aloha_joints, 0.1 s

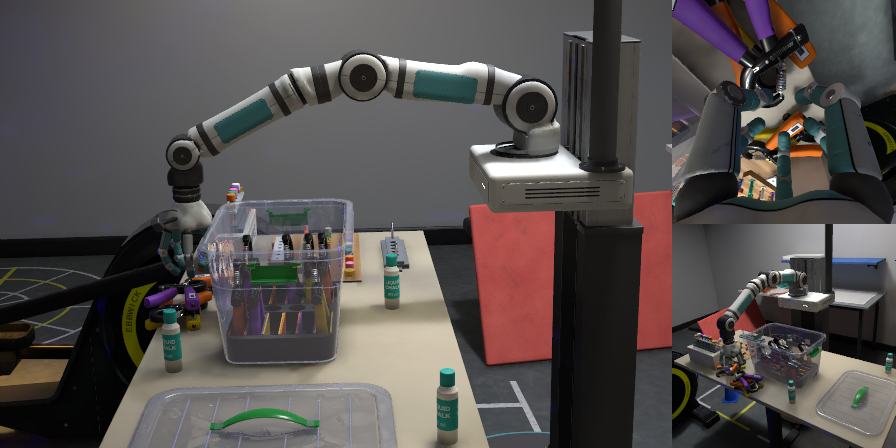R joints -4 72 45 0 63 90, 787 52 83, 0 0 -100, 8 -100 0, 51, tips 0 -34 147, 32 -10 147, 20 27 147, -19 27 146, -32 -10 147. Torso joints 691. Base. Camera 452 2100 718, 1 -97 -26, -100 0 -3
[-0.070, 1.249, 0.786, 0.001, 1.103, 1.565, 0.33, 0.000, -0.034, 0.147, 0.032, -0.010, 0.147, 0.020, 0.027, 0.147, -0.019, 0.027, 0.146, -0.032, -0.010, 0.147, 0.691, 0.000, 0.000, 0.000]

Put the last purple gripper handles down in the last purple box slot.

[-0.068, 1.302, 0.760, 0.001, 1.072, 1.564, 0.33, 0.000, -0.034, 0.147, 0.032, -0.010, 0.146, 0.020, 0.028, 0.146, -0.019, 0.026, 0.146, -0.032, -0.010, 0.146, 0.691, 0.000, 0.000, 0.000]
